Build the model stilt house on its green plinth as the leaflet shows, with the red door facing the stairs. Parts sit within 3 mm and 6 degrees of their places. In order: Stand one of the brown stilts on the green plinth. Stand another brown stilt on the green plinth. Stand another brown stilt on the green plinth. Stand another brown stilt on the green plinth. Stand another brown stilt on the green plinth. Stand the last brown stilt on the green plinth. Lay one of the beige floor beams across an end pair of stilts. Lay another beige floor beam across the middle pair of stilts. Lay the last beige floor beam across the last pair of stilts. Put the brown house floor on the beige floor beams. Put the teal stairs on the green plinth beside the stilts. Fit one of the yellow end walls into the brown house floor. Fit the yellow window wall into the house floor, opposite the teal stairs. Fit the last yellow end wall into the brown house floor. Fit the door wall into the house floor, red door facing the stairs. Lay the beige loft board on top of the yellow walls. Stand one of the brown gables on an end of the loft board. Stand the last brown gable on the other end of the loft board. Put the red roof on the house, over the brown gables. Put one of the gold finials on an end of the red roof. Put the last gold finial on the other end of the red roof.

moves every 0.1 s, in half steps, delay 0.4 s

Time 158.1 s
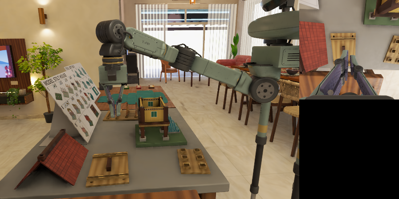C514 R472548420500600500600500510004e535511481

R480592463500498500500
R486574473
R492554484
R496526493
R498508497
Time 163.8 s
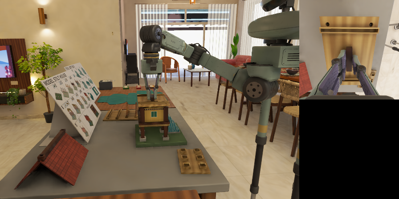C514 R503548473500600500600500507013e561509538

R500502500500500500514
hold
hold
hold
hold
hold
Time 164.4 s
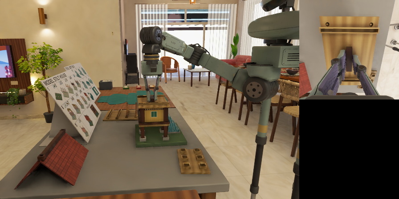C514 R503549473500600500600500507018e561510539

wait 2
R500484500500500500496
R500468500
R499464503
R498472508
R492484526
R486492546
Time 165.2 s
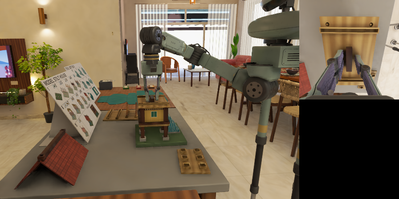C514 R503548473500600500600500507027e561509538

R478502572500502500500
R472510589500504500500
R470520597
R469526600500502500500
R469534600500504500500
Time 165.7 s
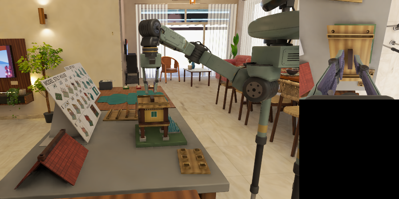C514 R501541478500600500600500507023e562507539

R469538600
R470542602
R469546600501502502500e516510516
R469546600501504502500e516500511
R469544600501504502500e507506508
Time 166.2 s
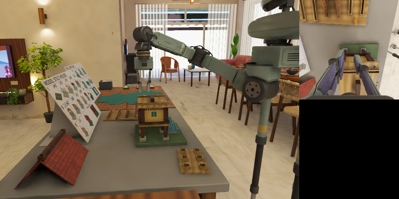C514 R493547504500600499600500504024e568514547

R471544592
R474542581501502502500
R480534556
R488526535
R495514515
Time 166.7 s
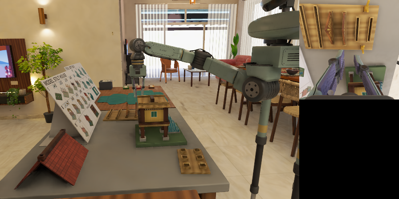C514 R486559531500600499600500501023e571517551

R498504504
hold
hold
hold
R502524499502502499500
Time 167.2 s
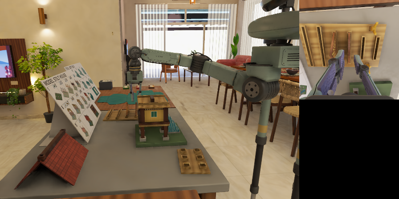C514 R481567545500600499600500500023e570522551

R502546499
R500552500
R498540501
R500522500
hold
hold
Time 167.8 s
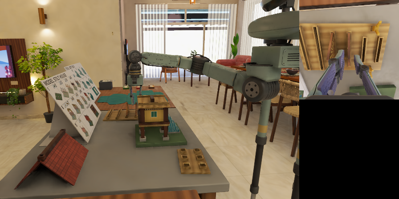C514 R481573544500600500600500499023e570524552

R500500500500500500477
hold
hold
hold
hold
hold
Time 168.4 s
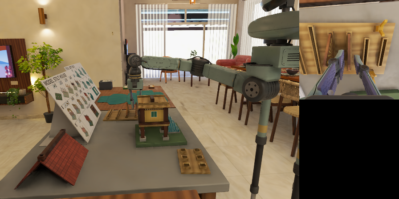C514 R481577544500600500600500500023e571527553

hold
hold
hold
hold
R500486500
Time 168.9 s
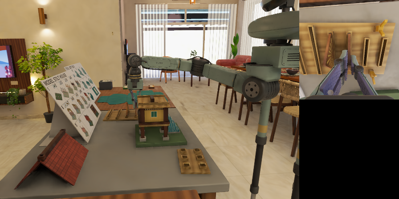C514 R481577544500600500600500500005e571527553

R501470497500502500500
R504460488500510500500
R509458476500518500500
R515456463500528500500
R519456454499536498500
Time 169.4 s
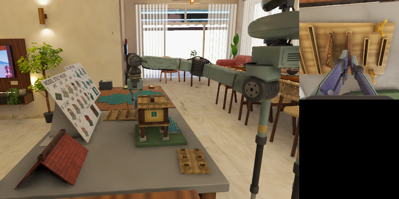C514 R481576545500600500600500499005e571526553

R519456449499540498500
R518456448500540500500
R519456449500540500500
R520454448498540501500
R519454449498540501500
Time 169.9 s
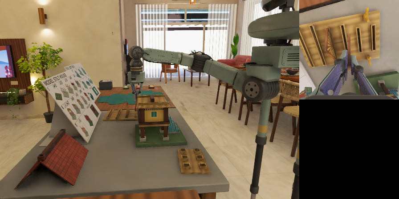C514 R484565537500600501598500480005e572520552

R519456449499540498500
R520456448499540498500
R519458449500540500500
R520460451500540500500
R519460449499540498500
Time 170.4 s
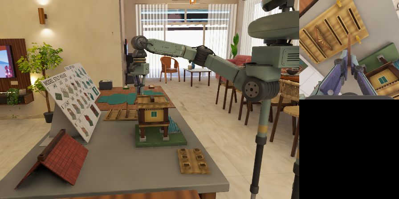C514 R489553523499600500584501446005e574512550

R519464449499540498500
R519468449500540500500e496482486
R519472449500540500500e490496492
R519476449500540500500e491494489
R519486449500540500500e488502491
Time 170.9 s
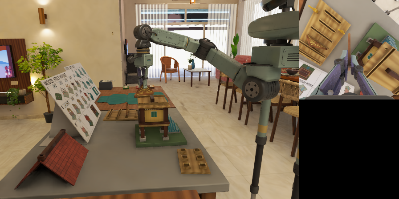C514 R494542510500600500558500419005e574502545

R520492451500540500500e487504494
R516498460499532498500
R510502471499524498500
R506502483
R503500493498506501500
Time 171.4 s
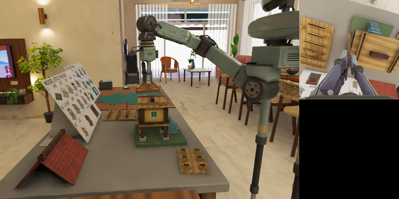C514 R499535496500600501525501403005e572499542

R500500500
R499500503500500500500
R498502501
R498508501
R498516501500498500500
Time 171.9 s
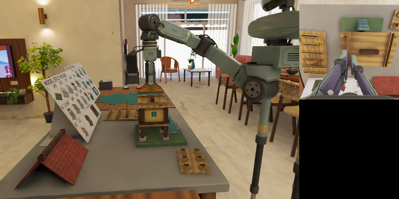C514 R502535489501600500506500400005e571498541

R499520503
R501520502
R500512500
hold
hold
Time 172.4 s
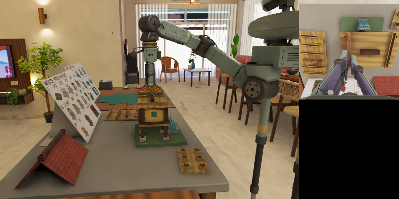C514 R501537489501600500507500400005e571499541

R500502500
hold
R500502500500500500514
hold
hold
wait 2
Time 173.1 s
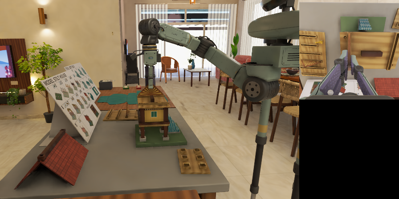C514 R501539490501600500507500400005e571500542

hold
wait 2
R500484500500500500503
R500466500
R502456499
R500456500
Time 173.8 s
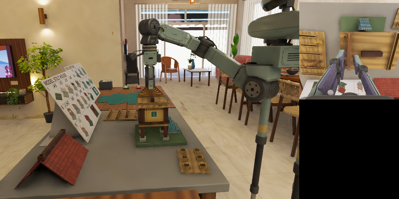C514 R501540490501600500507500400020e571500542

R499466503500498500500
R495476508500494500500
R487488522500482500500
R477498535500472500500
R471510545500466500500
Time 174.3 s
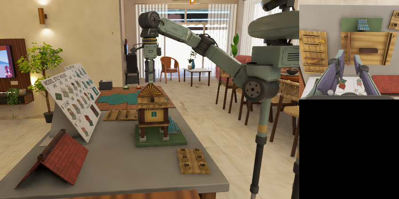C514 R501531490501600500507500400023e571497540

R472518547500462500500
R471526550500460500500
R469532549501462502500
R469536549501462502500
R470536548500462500500
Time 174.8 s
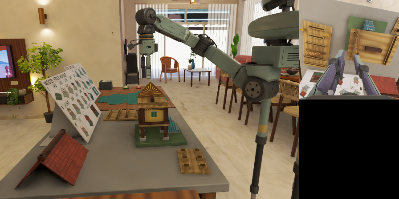C514 R497529496501600500525500403023e570499540

R471542550500460500500
R471544550501460502500
R470544548501462502500
R470544548500462500500
R470546548500462500500
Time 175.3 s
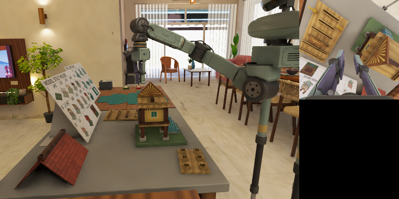C514 R490537509501600500557499418023e567507543

R470546548501462502500
R470544548501462502500e495510499
R472544547501462502500e493504497
R470540548501462502500
R470540548500460500500
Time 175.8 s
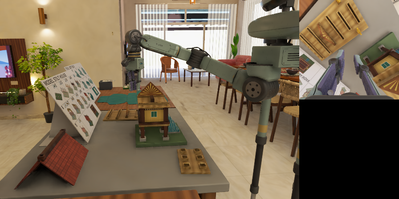C514 R482549522501600499582499443023e565516545

R470536548500460500500
R472532547501462502500
R477528539501470502500
R484520528501478502500
R490512515
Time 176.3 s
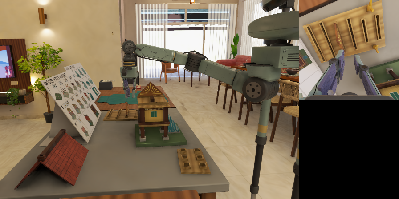C514 R474560535501600499597499476023e561520544

R496504505503496501500
hold
R500498500500500500500
hold
hold
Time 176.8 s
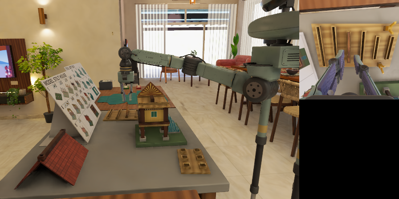C514 R469567544500600500600500500023e557524541

R500524500
R500548500
R500554500
R500538500
R502520499
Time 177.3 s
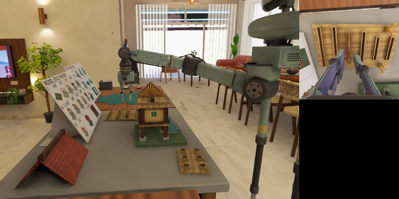C514 R469567545500600500600500500023e557524541

R500508500
hold
R500500500500500500477
hold
hold
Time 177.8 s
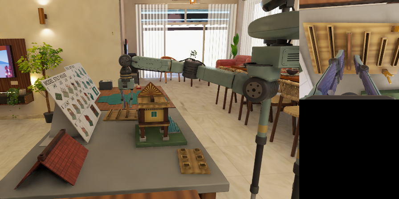C514 R469577544500600500600500500023e558529544

hold
hold
hold
hold
hold
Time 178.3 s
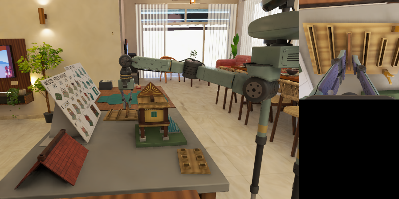C514 R469577545500600500600500500010e558529544

hold
hold
R500484500
R501466497500502500500
R504450488500506500500
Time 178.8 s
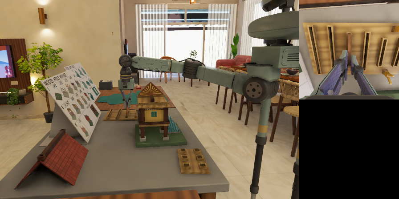C514 R469577545500600500600500500005e558529544

R511442475500512500500
R517434455500522500500
R526428438500530500500
R529422427500534500500
R533420422499538498500
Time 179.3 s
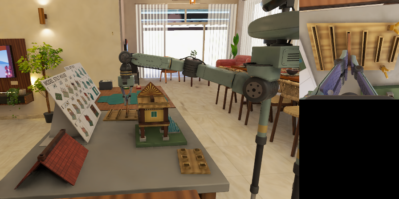C514 R469571544500600500600500498005e558526543

R531420423499538498500
R531420423499538498500
R533420422497538499500
R532422420499540498500
R531428423500540500500
